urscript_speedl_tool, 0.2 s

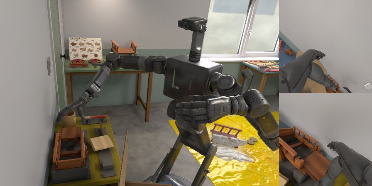R -333 679 1069, -6 91 -41, -82 -28 -50, 96, tips 15 -24 116, 21 117 117, 4 118 119, -12 118 115, -28 114 96. L 175 319 666, -84 19 50, 52 8 85, 96, tips 15 12 123, 21 -106 124, 4 -106 125, -13 -107 122, -28 -104 102. Base. Camera 789, 3 41 91, 100 -6 0

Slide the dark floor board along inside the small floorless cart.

speedl(in_tool([-0.012, -0.015, -0.054, -0.22, 0.14, -0.71]), a=5) # right
rq_move(0) # right
set_thumb([0.000, 0.000, 0.000]) # right
set_index([0.000, 0.000, 0.000]) # right
set_middle([0.000, 0.000, 0.000]) # right
set_ring([0.000, 0.000, 0.000]) # right
set_little([0.000, 0.000, 0.000]) # right
speedl(in_tool([0.001, 0.000, 0.002, 0.00, 0.00, 0.00]), a=5) # left
rq_move(0) # left
set_thumb([0.000, 0.000, 0.000]) # left
set_index([0.000, 0.000, 0.000]) # left
set_middle([0.000, 0.000, 0.000]) # left
set_ring([0.000, 0.000, 0.000]) # left
set_little([0.000, 0.000, 0.000]) # left
set_base([0.000, 0.000, 0.00])
